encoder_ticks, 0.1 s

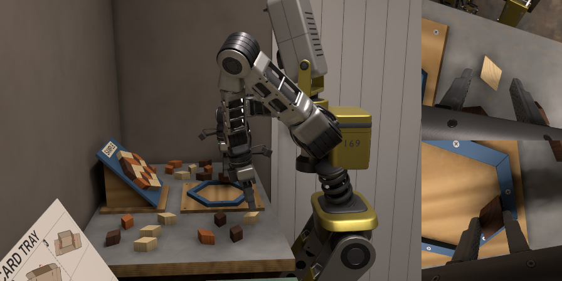R joints 81 59 -84 136 -95 92 -110, 308 -191 69, 1 0 -100, 12 -99 0, 32. L joints 139 14 -142 139 -52 34 -95, 224 103 67, -20 -4 -98, -16 99 -1, 54. Torso joints 379. Base. Camera 240 1313 538, 8 -97 -23, -100 -8 -2
2966,2717,1096,3590,968,3095,793,32,3629,2210,433,3627,1459,2439,965,54,379,0,0,2048

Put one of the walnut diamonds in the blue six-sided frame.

2942,2720,1081,3590,933,3078,790,29,3629,2210,433,3628,1459,2438,965,54,379,0,0,2048
